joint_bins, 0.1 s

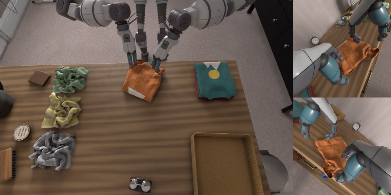R joints 65 42 -52 125 29 -86 51, 634 -95 867, -1 0 -100, 98 18 -1, 70, tips 21 13 153, 30 103 155, 6 103 155. L joints 77 45 -62 116 47 -67 30, 675 70 865, -1 0 -100, -82 57 1, 70, tips 22 -13 154, 29 -103 154, 6 -104 154. Torso joints 446. Base. Camera 1242 45 1641, -41 -6 -91, -2 100 -6

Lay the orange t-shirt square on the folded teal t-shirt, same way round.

126 128 127 126 125 130 129 150 128 128 128 128 128 128 128 128 128 126 127 127 127 125 130 128 151 128 128 128 128 128 128 128 128 128 128 128 128 128
